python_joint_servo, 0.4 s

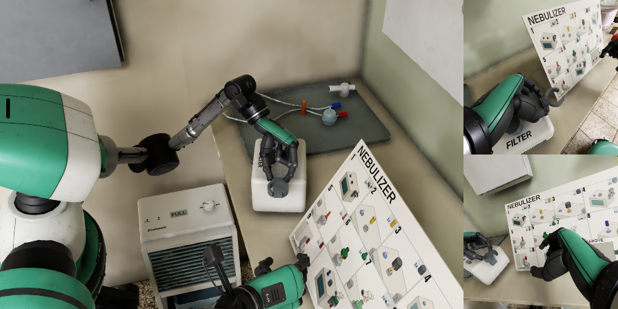R joints 42 73 -30 138 44 -35 99, 500 -100 143, 26 81 -52, 96 -19 20, 28, tips 15 17 125, 15 76 125, 6 44 74, -10 40 66, -21 39 60. L joints 56 33 -12 104 71 -94 25, 544 146 130, -19 -47 -86, -93 37 1, 11, tips 17 -30 124, 15 -67 125, 7 -45 63, -10 -43 56, -22 -42 51. Torso joints 174. Base. Camera 363 -643 867, 8 77 -64, 99 -15 -7
right.servo_j([0.737, 1.281, -0.525, 2.411, 0.769, -0.617, 1.722])
right.gripper.move(0.028)
right.move_thumb(0.015, 0.017, 0.125)
right.move_index(0.015, 0.076, 0.125)
right.move_middle(0.006, 0.044, 0.074)
right.move_ring(-0.010, 0.040, 0.066)
right.move_little(-0.021, 0.039, 0.060)
left.servo_j([0.980, 0.567, -0.206, 1.822, 1.237, -1.645, 0.439])
left.gripper.move(0.011)
left.move_thumb(0.017, -0.030, 0.124)
left.move_index(0.015, -0.067, 0.125)
left.move_middle(0.007, -0.045, 0.063)
left.move_ring(-0.010, -0.043, 0.056)
left.move_little(-0.022, -0.042, 0.051)
torso.move(0.174)
base.move(0.000, 0.000, 0.000)

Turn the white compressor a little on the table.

right.gripper.move(0.029)
right.move_thumb(0.015, 0.016, 0.125)
right.move_little(-0.020, 0.039, 0.060)
left.servo_j([0.981, 0.567, -0.206, 1.820, 1.237, -1.645, 0.438])
left.gripper.move(0.021)
left.move_thumb(0.015, -0.022, 0.124)
left.move_index(0.015, -0.072, 0.125)
left.move_middle(0.007, -0.044, 0.069)
left.move_ring(-0.010, -0.042, 0.060)
left.move_little(-0.021, -0.041, 0.055)
